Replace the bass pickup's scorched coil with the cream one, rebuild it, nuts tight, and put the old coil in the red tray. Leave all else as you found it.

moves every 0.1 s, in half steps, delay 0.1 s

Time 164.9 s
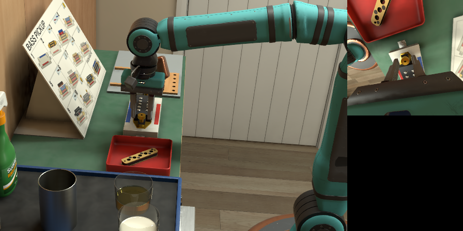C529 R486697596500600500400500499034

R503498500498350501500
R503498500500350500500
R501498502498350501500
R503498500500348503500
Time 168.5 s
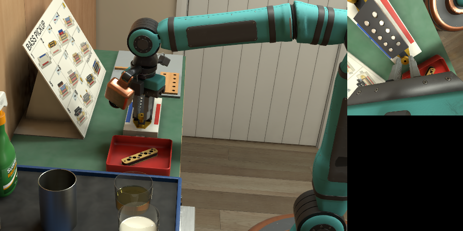C529 R486698596500600500586500448020

R503498500500652500500
R503498500500652500500
R503498500500650500500
R503498500502650499500
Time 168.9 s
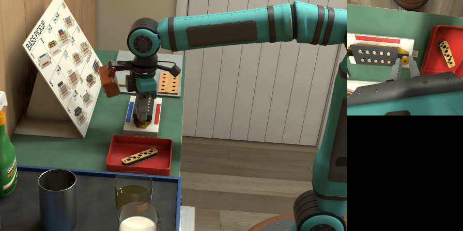C529 R486698596500600500509500400020

R503498500502650499500
R503498500502652499500
R503498500502652499500
R503498500502652499500
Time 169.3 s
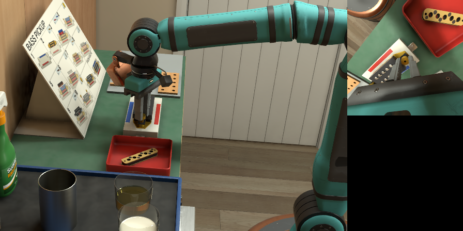C529 R486698596500600500432500426020

R503498500502652499500
R503498500502650499500
R503498500500650500500
R503498500500650500500
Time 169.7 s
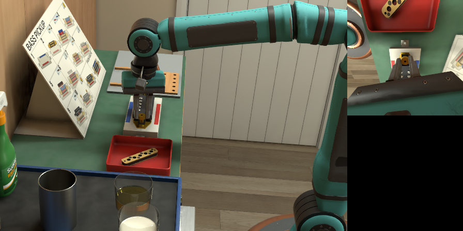C529 R486698596500600500400500501020

R503498500500652500500
R503498500499652498500
R503498500499652498500
R503498500499636498514
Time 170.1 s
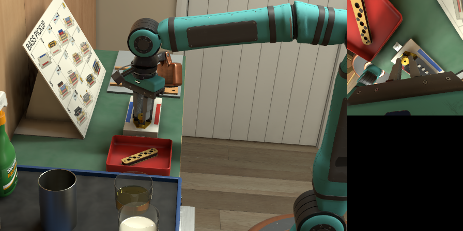C529 R486698596500600500426500567020

R503498500500560500500
R502498499500470500500
R502498499500398500500
R502498499500362500500
